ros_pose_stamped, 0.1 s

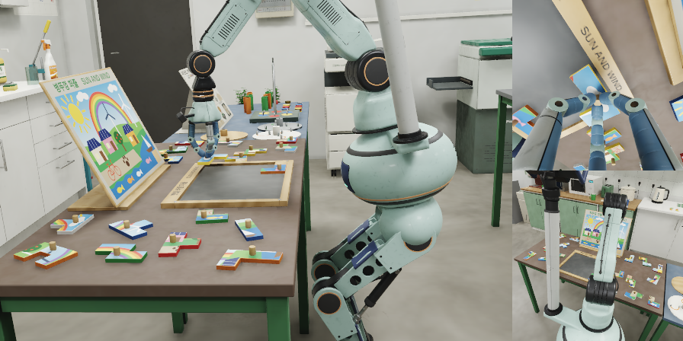R 436 127 62, 1 1 -100, 45 -89 0, 6, tips 0 -11 146, 10 6 146, -9 5 146. Base. Camera 142 1630 402, 10 -96 -26, -99 -9 -6
pose: {position: {x: 0.4365, y: 0.1275, z: 0.0621}, orientation: {x: -0.973, y: -0.231, z: -0.006, w: 0.001}}
gripper: {position: 0.0062}
thumb: {thumb_x: 0.0000, thumb_y: -0.0113, thumb_z: 0.1458}
index: {index_x: 0.0101, index_y: 0.0056, index_z: 0.1459}
middle: {middle_x: -0.0093, middle_y: 0.0048, middle_z: 0.1462}
base: {forward: 0.0000, left: 0.0000, turn_left: 0.000}

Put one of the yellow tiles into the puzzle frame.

pose: {position: {x: 0.4358, y: 0.1282, z: 0.0481}, orientation: {x: -0.975, y: -0.223, z: -0.004, w: 0.002}}
gripper: {position: 0.0000}
thumb: {thumb_x: 0.0000, thumb_y: 0.0034, thumb_z: 0.1377}
index: {index_x: -0.0088, index_y: -0.0050, index_z: 0.1327}
middle: {middle_x: 0.0099, middle_y: -0.0060, middle_z: 0.1332}
base: {forward: -0.0002, left: -0.0001, turn_left: 0.000}
